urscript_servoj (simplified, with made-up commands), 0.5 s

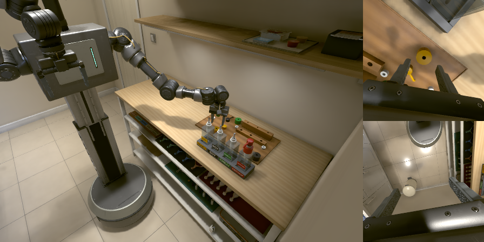R joints 153 13 -121 124 -42 43 -158, 373 -103 510, 0 0 -100, 0 100 0, 110. L joints 35 21 21 58 28 -98 58, 541 581 85, 0 0 -100, -91 -41 0, 57. Torso joints 929. Base. Camera 1101 -193 819, -60 51 -61, 66 75 -2
right: servoj([2.6680, 0.2318, -2.1194, 2.1693, -0.7417, 0.7476, -2.7514])
right: rq_move(0)
left: servoj([0.6088, 0.3627, 0.3619, 1.0043, 0.4877, -1.7182, 1.0087])
left: rq_move(123)
set_torso([0.929])
set_base([0.000, 0.000, 0.0000])

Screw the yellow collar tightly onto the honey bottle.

right: servoj([2.6687, 0.2319, -2.1184, 2.1705, -0.7414, 0.7475, -2.7499])
left: servoj([0.6343, 0.3276, 0.4459, 0.8152, 0.4433, -1.5156, 1.0034])
